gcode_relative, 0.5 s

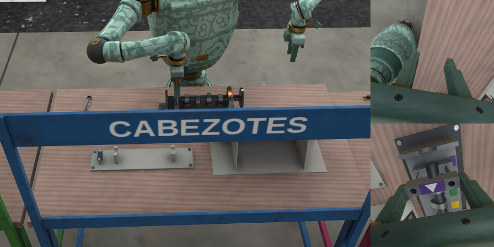R 402 -209 168, -1 1 -100, -95 31 1, 79. L 390 293 186, -1 -1 -100, 96 -28 0, 41. Base. Camera 1720 -679 1359, -66 25 -70, 35 94 1

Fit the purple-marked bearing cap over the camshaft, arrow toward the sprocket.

T1 G91 G1 X-0.4 Y0.2 Z-11.2 A-0.4 B-0.3 C0.0 S71.3
